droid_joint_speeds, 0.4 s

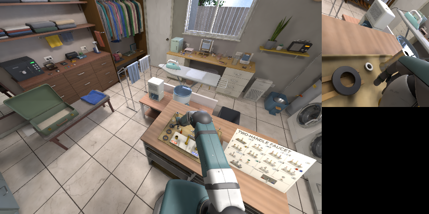R joints -20 74 76 -7 0, 670 244 28, 0 0 -100, 94 35 0, 40, tips 15 9 125, 15 84 126, 6 44 75. Torso joints 847. Base. Camera 17 199 941, 66 22 -71, 32 -95 0

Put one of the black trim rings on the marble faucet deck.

[0.00, 0.07, -0.07, 0.00, 0.00, 0.58, 0.000, 0.000, 0.000, 0.000, 0.000, 0.000, 0.000, 0.000, 0.000, 0.000, 0.000, 0.000, 0.000]
